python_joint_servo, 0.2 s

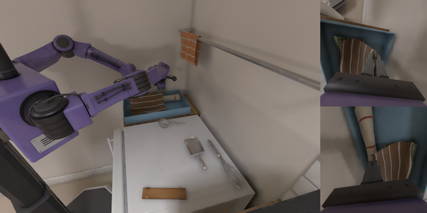R joints 95 16 64 43 -37 -64 -104, 726 -121 139, 28 33 -90, -59 -68 -43, 2. L joints 114 -8 46 69 -43 -80 45, 579 8 139, 22 26 -94, 61 71 34, 10. Torso joints 814. Base. Camera -17 -691 644, 65 50 -57, 59 -80 -2
right.servo_j([1.658, 0.272, 1.113, 0.750, -0.645, -1.114, -1.813])
right.gripper.move(0.002)
left.servo_j([1.994, -0.131, 0.800, 1.199, -0.749, -1.393, 0.787])
left.gripper.move(0.010)
torso.move(0.814)
base.move(0.000, 0.000, 0.000)

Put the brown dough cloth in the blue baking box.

right.servo_j([1.589, 0.199, 1.122, 0.626, -0.637, -1.100, -1.863])
right.gripper.move(0.000)
left.servo_j([1.946, -0.132, 0.769, 1.171, -0.785, -1.351, 0.764])
left.gripper.move(0.006)
